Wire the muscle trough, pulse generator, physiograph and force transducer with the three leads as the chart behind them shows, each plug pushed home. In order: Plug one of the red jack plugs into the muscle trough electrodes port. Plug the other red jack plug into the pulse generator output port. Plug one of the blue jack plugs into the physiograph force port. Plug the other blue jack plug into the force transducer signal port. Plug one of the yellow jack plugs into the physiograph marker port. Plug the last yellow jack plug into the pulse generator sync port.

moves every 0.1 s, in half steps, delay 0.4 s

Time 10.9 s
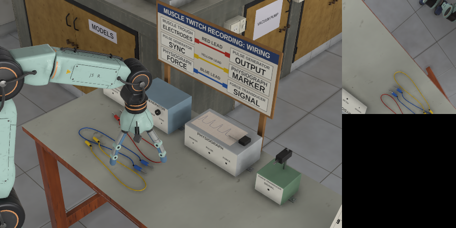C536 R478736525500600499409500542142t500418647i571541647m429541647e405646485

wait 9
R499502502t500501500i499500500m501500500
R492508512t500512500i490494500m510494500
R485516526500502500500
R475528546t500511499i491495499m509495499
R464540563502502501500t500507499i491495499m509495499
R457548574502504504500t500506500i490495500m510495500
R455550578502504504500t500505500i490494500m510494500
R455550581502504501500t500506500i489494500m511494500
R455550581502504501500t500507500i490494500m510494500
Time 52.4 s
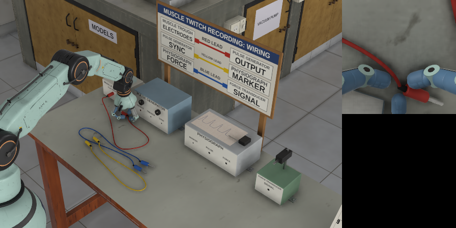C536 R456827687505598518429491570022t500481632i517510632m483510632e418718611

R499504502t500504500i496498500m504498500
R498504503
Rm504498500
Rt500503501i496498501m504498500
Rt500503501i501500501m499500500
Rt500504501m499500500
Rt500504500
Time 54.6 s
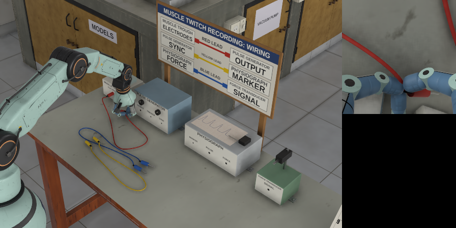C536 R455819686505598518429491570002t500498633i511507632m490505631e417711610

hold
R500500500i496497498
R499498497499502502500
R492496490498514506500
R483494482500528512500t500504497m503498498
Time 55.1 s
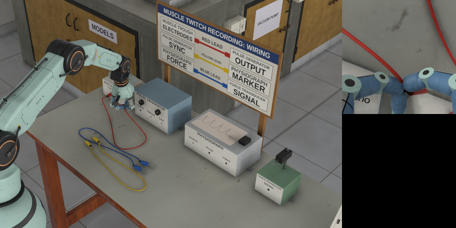C536 R454813686505598518429491570002t500497633i511507632m490506632e416706609

R473492471501542520500
R470492466504552524500i495497497
R469490463505558525500m504498498
R470490466508558524500t500505496i494496496m504498497
R473492471511558524500m505498497
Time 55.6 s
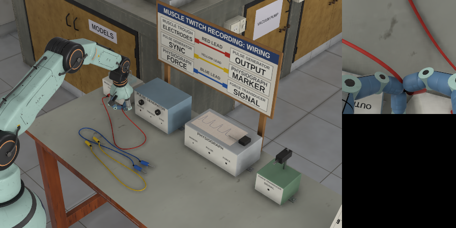C536 R450812682500598517446485583002t500497633i511507632m490505631e416702607

R479496477514558523500t500504497i495497497m503499498
R483500482515558521500
R487502487519558519500t500503498i497497498m502499499
R493502493520558517500i496497498
R498504496519556515500
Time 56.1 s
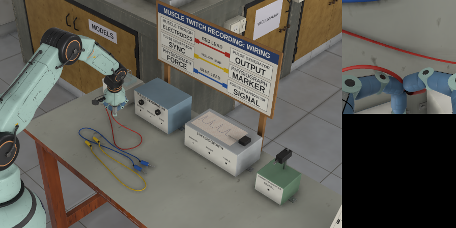C536 R442810674491595530502471596002t500498633i511507632m491505631e415691600

R500504500518548509500
R500506500516540505500t500504497i495497497m503498498
R502504501514534504500m504498498
R505508503513534506500i496497497m502499498
R514516511514534504500t500503498i496497498m502499499
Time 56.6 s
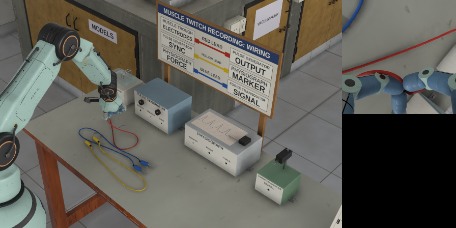C536 R440811672499587549554459574002t500497633i511507633m490506631e415686597

R522526517513532501500
R527530517507520500500
R524526518503508499500t500504497i495497497m503498498
R516516513m504498498
R507506504
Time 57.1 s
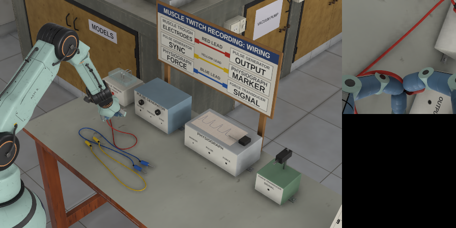C536 R443815674513581557575454548002t500497633i511507633m490506631e414688600

Rt500505497i494496496
Rt500503498i496497498m502499499
hold
hold
Ri496497497
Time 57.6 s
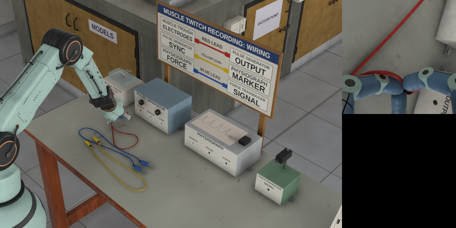C536 R447818677515581557576454545002t500498633i511507633m491505632e416693602

Rt500504497
R503500499497488498500
R508500498493472496500
R513500494490462493500
R513500494488456490500
R514502493487450487500
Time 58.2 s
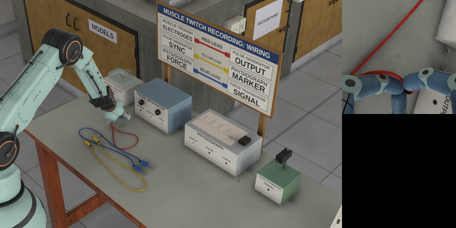C536 R447818677514581557576454546002t500498633i511507633m490506632e416693601

R514502493485446486500i495496497m503498498
R517504492484444485500i496497497
R515512491478450483500i495496497
R511520490469458482500t500505496i494496496m504498497
R505526492460472484500m505497497
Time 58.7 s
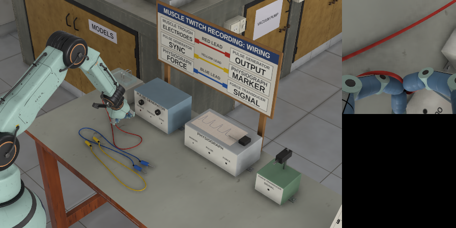C536 R450819675500586552547454576002t500498633i511507633m490506632e421695599

R504530493456484483500t500506495i493495495m506497496
R504528493464492489500
R502522494474498495500t500504497i495496497m503498498
R500512496485500497500
hold
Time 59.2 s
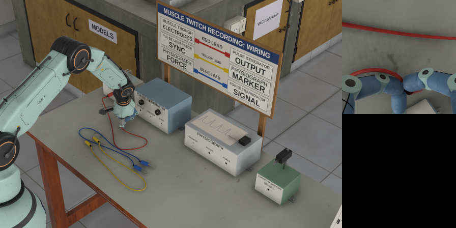C536 R453823673496596529510472595001t500498633i511507633m491505631e421701603

Ri496497498m502499499
hold
hold
hold
Rt500502498i497497498m502499499
